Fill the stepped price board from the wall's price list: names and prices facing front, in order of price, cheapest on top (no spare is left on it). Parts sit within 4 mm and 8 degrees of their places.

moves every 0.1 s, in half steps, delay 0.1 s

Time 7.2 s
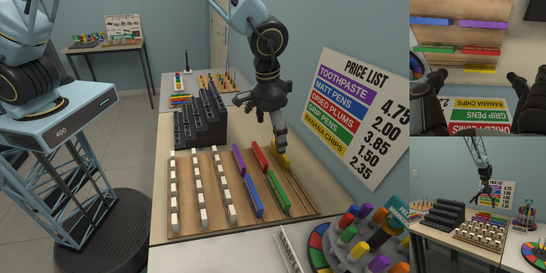C537 R550595378520598503485500599134t500420676i530625657m500578678r470625657e444457378

R546564516
R522552507
R509534502
R500516500
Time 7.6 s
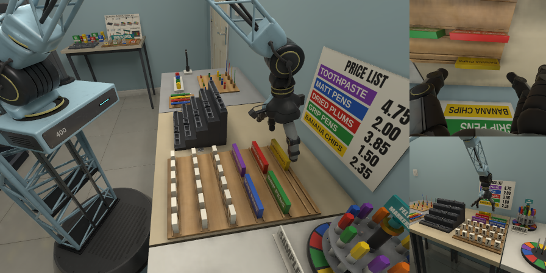C537 R561608382520598503485500599134t500420676i530625657m500578678r470625657e455469380

R498504499
hold
hold
hold
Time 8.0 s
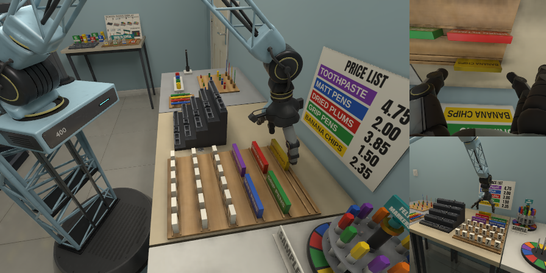C537 R562610382521598503485500599134t500420676i530625657m500578678r470625657e456470380

hold
hold
R501512498
R504526498
R504534498
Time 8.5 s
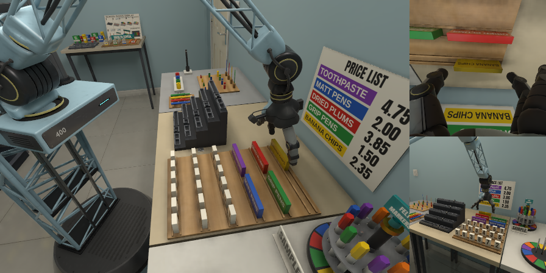C537 R562611381521598503485500599134t500420676i530625657m500578678r470625657e457470379

R501532498
R500522500
R500514500
hold
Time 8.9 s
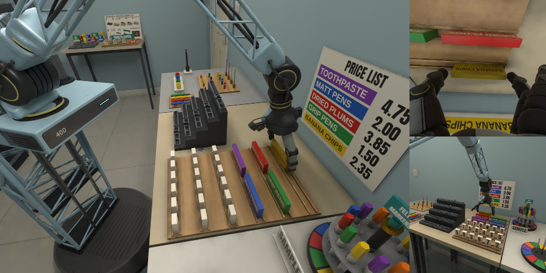C537 R562617381521598503485500599134t500420676i530625657m500578678r470625657e459474379

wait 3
Rt500502500m500499500
Rt500505500m500495500
hold
Rm500495500
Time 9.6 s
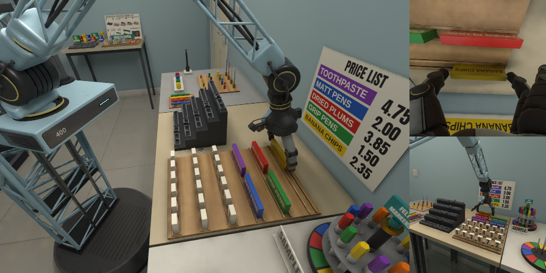C537 R562618381521598503485500599129t500423676i530625657m500575678r470625657e460474379

Rm500495500
Rt500501500m500495500
Rt500502499m500495500
Rt500500499m500499500
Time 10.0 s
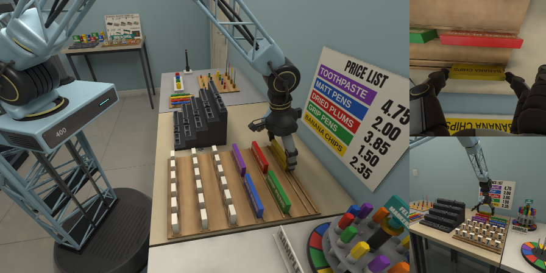C537 R562618381521598503485500599122t500425676i530625657m500570678r470625657e460474379

R500500500t500504501i500498502m500493501r500498502
Rt500509502i500494505m500485502r500494505
R500498500t500513502i500493506m500480501r500493506
R500486500i500493506m500481501r500493506
R496468502t500514501i500492506m500480500r500492506e488482509
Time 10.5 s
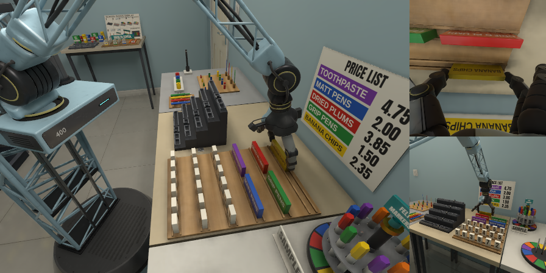C537 R562618381521598503485500599119t500426676i530620661m500568678r470620661e460474379

R487440507i500492506r500492506e472462513
R475420516i500492506r500492506
R456412527i500492505m500479501r500492505
R440418537
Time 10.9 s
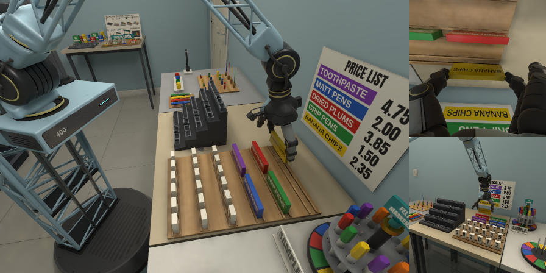C537 R560606383521598503485500599118t500427676i530612668m500568678r470612668e454467381

R429426546
R423434549i500496502r500495502
R419440551i500494503r500494503
R417446554
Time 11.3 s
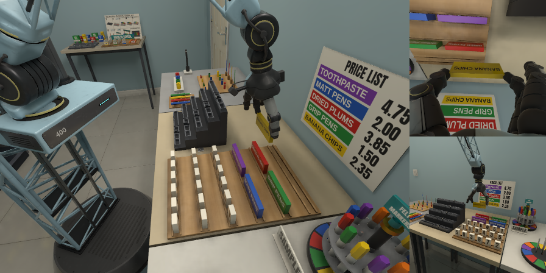C537 R545590392522598503485500599118t500427676i530605672m500568678r470604672e438452386

R416450556i500495502r500494503
R414450555i500495502r500495502
R414450555
R414450555i500497501r500497501
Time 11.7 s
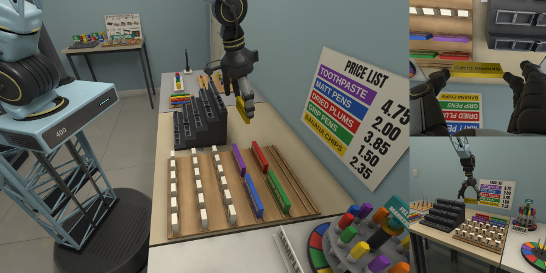C537 R527579404522598503485500599118t500427676i530598675m500568678r470597675e421440392

R416452556
R416454556
R415460560
R415466563
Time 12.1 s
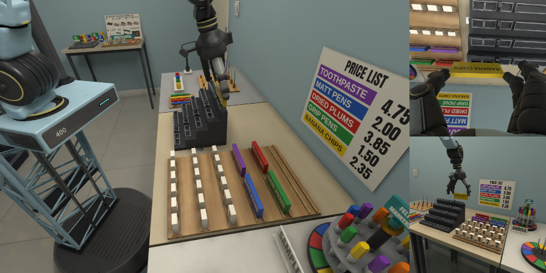C537 R509568416522598503485500599118t500426676i530595676m500568678r470595676e402432396

R417478570
R422496574
R438526576
R459552575
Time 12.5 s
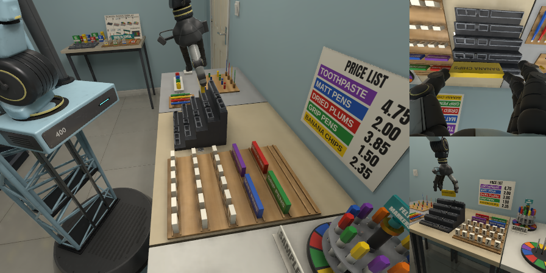C537 R491564431521598503485500599118t500426676i530595676m500568678r470595676e387428399

R477574571
R486584567e565520540
R490580558
R491570551
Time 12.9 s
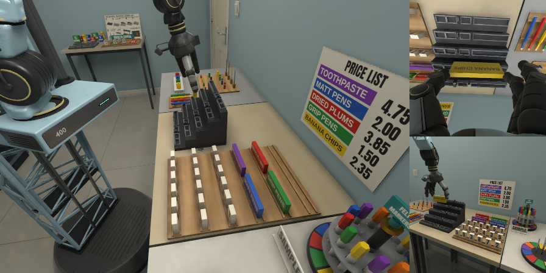C537 R484578446521598503485500599118t500426676i530595676m500568678r470595676e396430405

R493550535
R497530520
R498512509
hold
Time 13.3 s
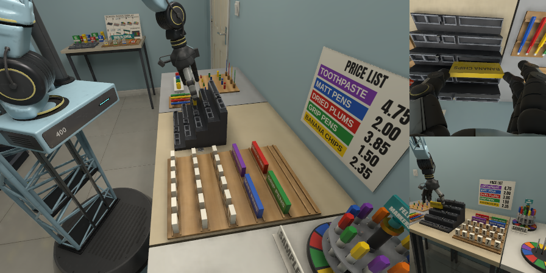C537 R483590455521598503485500599118t500426676i530595676m500568678r470595676e405434412

hold
hold
R500500500
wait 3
R499506502503500500500
R499514502506498499500
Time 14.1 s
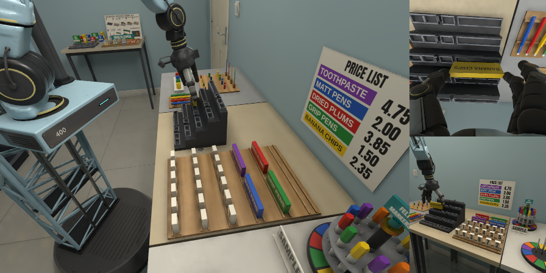C537 R483590455521598503485500599118t500426676i530595676m500568678r470595676e405434412

R497516500
R498514499503500500500
R500512500
R500510500
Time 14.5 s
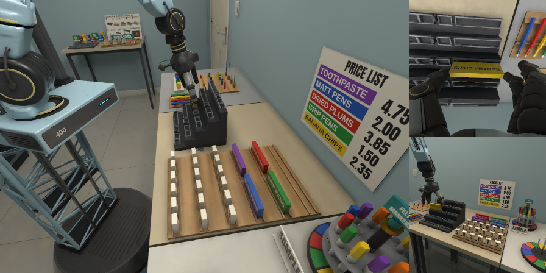C537 R482594456521598506484497599118t500426676i530595676m500568678r470595676e407435412

R500510500
R500508500
R500508500
R500506500
